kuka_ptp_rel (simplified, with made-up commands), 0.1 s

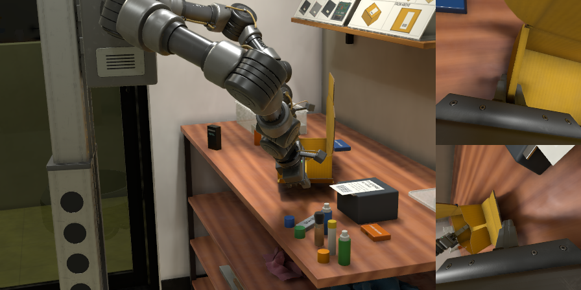R joints 67 44 -116 104 -6 -23 -36, 511 -165 832, 43 51 -74, -16 -76 -62, 0. L joints 78 27 -123 88 -34 -24 -44, 581 203 802, 36 -11 -93, -18 -98 5, 9. Torso joints 817. Base. Camera 144 -1831 1406, 8 96 -26, 100 -9 -3

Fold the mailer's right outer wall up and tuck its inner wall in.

R: PTP_REL {A1 0.48, A2 -0.34, A3 -0.04, A4 0.66, A5 -0.03, A6 -0.68, A7 0.49}
R: GRIP(0.5)
L: PTP_REL {A1 0.20, A2 -0.74, A3 -0.01, A4 0.12, A5 -1.45, A6 -0.99, A7 1.09}
L: GRIP(4.4)
